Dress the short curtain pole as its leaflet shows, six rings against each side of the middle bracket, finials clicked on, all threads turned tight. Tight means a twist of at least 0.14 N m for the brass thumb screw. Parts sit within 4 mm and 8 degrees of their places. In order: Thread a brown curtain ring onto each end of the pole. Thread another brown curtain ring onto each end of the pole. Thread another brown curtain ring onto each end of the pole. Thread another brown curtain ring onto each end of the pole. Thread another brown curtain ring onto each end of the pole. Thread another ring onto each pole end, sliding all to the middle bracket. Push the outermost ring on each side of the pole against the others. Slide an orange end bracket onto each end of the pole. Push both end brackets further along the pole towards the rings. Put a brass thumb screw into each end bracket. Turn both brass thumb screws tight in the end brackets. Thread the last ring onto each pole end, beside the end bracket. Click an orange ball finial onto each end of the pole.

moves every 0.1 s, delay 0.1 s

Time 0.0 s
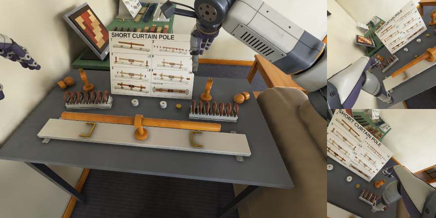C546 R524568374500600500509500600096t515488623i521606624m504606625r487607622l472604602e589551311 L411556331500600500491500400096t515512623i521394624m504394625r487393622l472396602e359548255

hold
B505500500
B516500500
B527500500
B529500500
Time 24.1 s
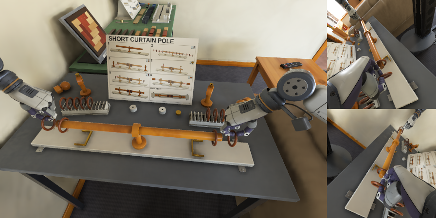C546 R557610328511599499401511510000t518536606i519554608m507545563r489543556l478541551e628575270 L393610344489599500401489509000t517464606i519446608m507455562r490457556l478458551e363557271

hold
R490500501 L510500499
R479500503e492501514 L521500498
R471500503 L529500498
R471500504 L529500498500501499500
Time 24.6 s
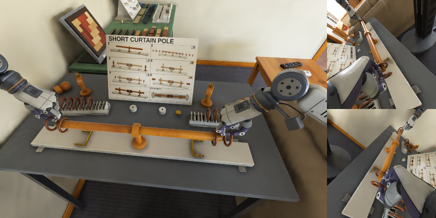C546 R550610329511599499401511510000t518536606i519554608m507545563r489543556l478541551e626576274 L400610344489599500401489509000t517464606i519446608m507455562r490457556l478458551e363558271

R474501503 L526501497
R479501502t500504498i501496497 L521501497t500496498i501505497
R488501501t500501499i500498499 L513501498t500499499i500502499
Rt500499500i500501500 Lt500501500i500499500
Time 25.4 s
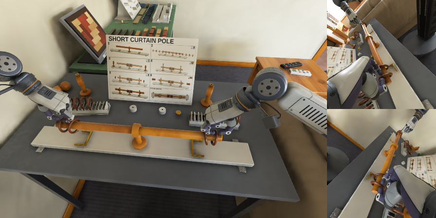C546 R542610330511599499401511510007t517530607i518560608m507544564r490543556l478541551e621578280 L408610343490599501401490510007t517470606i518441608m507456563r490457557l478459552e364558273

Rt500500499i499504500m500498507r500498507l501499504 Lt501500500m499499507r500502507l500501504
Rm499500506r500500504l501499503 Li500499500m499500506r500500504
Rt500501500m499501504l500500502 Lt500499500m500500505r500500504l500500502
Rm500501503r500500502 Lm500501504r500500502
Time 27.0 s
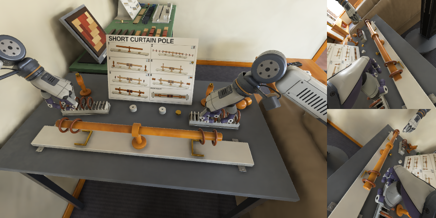C546 R543604339515599498402515510009t517530606i518564608m507543574r490540566l478539559e618574286 L410604353485599500401485507010t517471607i518436608m506456574r490460566l478461560e367558280

R505511555499499491500 L510511559501495509500
R505513553500499491500 L510512557501495509500
R505514550500500491500 L510514554501495509500
R504520537 L508520541501496506500
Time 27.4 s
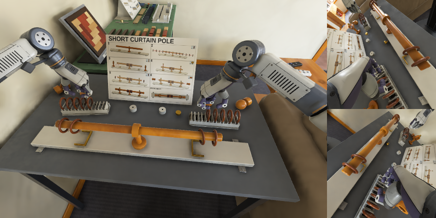C546 R545609361527596496404528509009t517530606i518564608m507543574r490540566l478539559e603572300 L413609377473596498404473499010t517471607i518436608m506456574r490460566l478461560e384560304

R502523522501500496500 L505524525502498504500
R501519508 L501520510
R499508502 L500510502501500501500
R500501500
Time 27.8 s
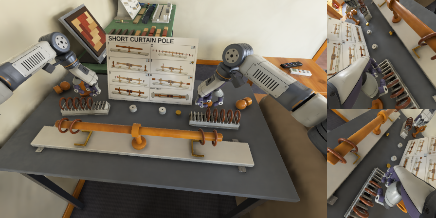C546 R546615367531595497405531509009t517530606i518564608m507543574r490540566l478539559e598573302 L414615384469595499405469497010t517471607i518436608m506456574r490460566l478461560e390562308

hold
hold
hold
hold
hold
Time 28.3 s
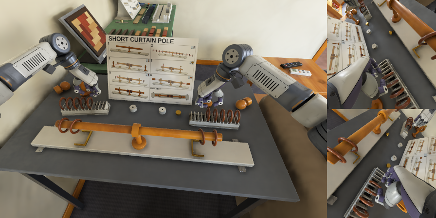C546 R546616367531595497405531509009t517530606i518564608m507543574r490540566l478539559e598573303 L414616384469595499405469497010t517471607i518436608m506456574r490460566l478461560e390562309

hold
R500509500e501500500 L500508501
R500516500 L500516501
R500521500 L500520501e502505500
R500518501 L500517500
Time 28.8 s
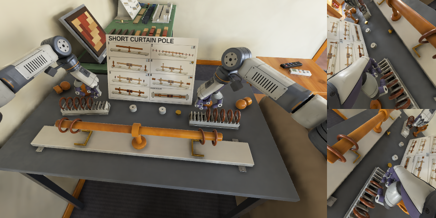C546 R546620367531595497405531509009t517530606i518564608m507543574r490540566l478539559e599574302 L414620384469595499405469497010t517471607i518436608m506456574r490460566l478461560e391564309

R500512500 L500511500
hold
hold
Rt500505500i500495500 L500500500t500495500i500505500
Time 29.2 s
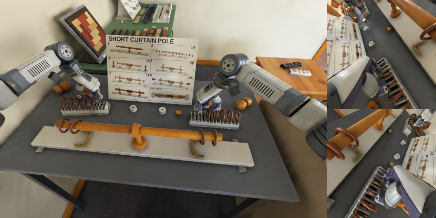C546 R546623367531595497405531509009t517530606i518564608m507543574r490540566l478539559e598576302 L414623384469595499405469497010t517471607i518436608m506456574r490460566l478461560e391565309

hold
Li500505500
Ri500495500 Li500505500
Rt500501500i500495500 Lt500499500i501505500
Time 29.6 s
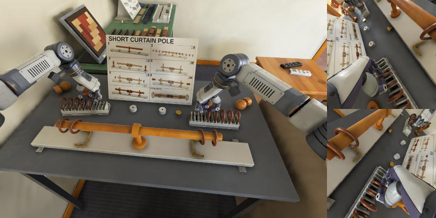C546 R546623367531595497405531509002t517534606i518560608m507543574r490540566l478539559e598576302 L414623384469595499405469497003t517466607i518440608m506456574r490460566l478461560e391565309

Rt500501500i500495500 Lt500499500i501505500
Rt500502500i501495500 Lt500498500i501505500
Rt500499499i500499499 Lt500501499i500501499
Rt501502498i501497498m500500499r500500499l501500499 Lt500499498i500502498r500500499l501500499
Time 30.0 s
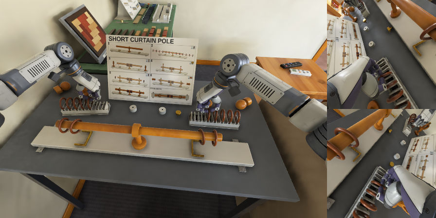C546 R546623367531595497405531509000t517535607i519555609m507543574r490540566l478539559e598576302 L414623384469595499405469497000t517465607i519445609m506456574r490460566l478461560e391565309

Rt501505497i501496497m500500497r500500497l501500497 Lt501496497i501504497m500500497r500500497l501500497
Rt501506497i501495497 Lt501494497i501505497
Rt501506497i501494497m500500497r500500497 Lm500500497r500500497l501500497
Rm500500497r500500497l501500498 Lt501494498i501505498m500500497r500500497l501500497
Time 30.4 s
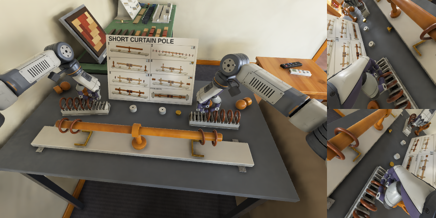C546 R546623367531595497405531509000t518536605i519554607m507543571r490540563l479539557e598576302 L414623384469595499405469497000t518465605i519446607m506456571r490460564l479461557e391565309

Rm500500497l501500498 Lm500500497r500500497
Rt500506498m500500497r500500497l500500498 Lm500500497r500500497l500500498
Rm500500497r500501497l500500498 Li500506497m500500497r500500497l500500498
R500493500 L500492500
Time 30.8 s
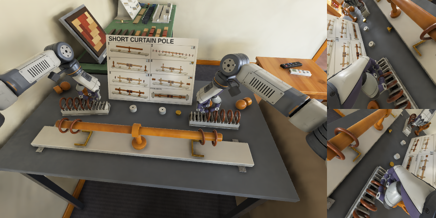C546 R546623367531595497405531509000t518536605i519554607m507543568r490540560l479539554e598576302 L414623384469595499405469497000t518464606i520446608m506456568r491460560l479461554e391565309

R500480500m500500497r500501497l500501498 L500478500m500500497r500499498l500499498
R500465500 L499463499
R501456498 L498455496
R504460491500500502500m500501498r500501499l500501499 L493460489500501498500m500499498r499499499l500499499
